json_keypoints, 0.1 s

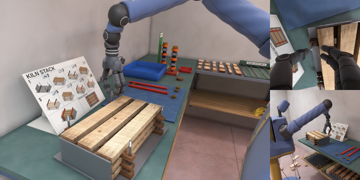R 773 29 1014, -2 2 -100, -100 6 2, 36, tips 0 -29 176, 15 30 178, -15 29 178. Base. Camera 193 617 1372, 55 -74 -39, -79 -61 5
{"arm": {"points": [775.9, 25.7, 1134.0, 801.1, 27.0, 1013.4, 745.3, 30.4, 1014.8], "thumb": [0.0, -29.2, 176.4], "index": [15.2, 29.6, 178.3], "middle": [-15.2, 29.0, 178.4]}, "base": [0.0, 0.0, 0.000]}

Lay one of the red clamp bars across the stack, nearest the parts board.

{"arm": {"points": [791.6, -24.7, 1131.7, 812.2, -26.8, 1011.2, 765.8, -17.8, 1012.4], "thumb": [0.0, -27.1, 175.4], "index": [15.2, 27.6, 177.3], "middle": [-15.2, 26.0, 177.4]}, "base": [-0.1, 0.0, 0.000]}
